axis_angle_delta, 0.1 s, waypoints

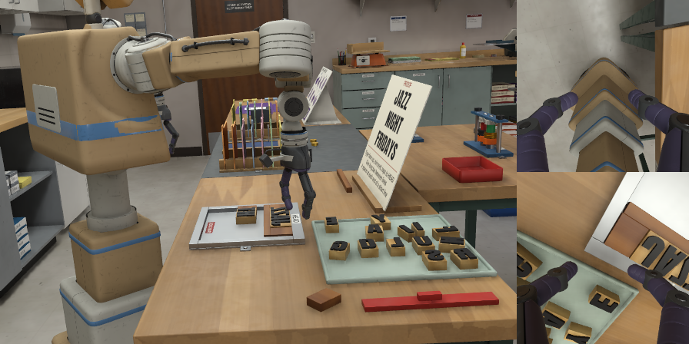R 288 -399 79, 1 1 -100, 17 99 1, 56, tips 0 -36 146, 0 36 146. L 298 298 117, 0 1 -100, 71 -70 0, 56, tips 0 37 146, 0 -36 147. Base. Camera -464 -1304 467, 57 79 -25, 80 -59 -6

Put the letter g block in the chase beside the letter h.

right position: -0.2 -6.6 -0.3; rotation: -0.03 0.02 -1.00 23.0; gripper: 5.6; thumb: 0.0 0.0 0.0; index: 0.0 0.1 0.0
left position: 0.0 0.0 0.0; rotation: -0.88 0.06 -0.47 0.2; gripper: 5.6; thumb: 0.0 0.0 0.0; index: 0.0 0.0 0.0
base: 0.0 0.0 0.0
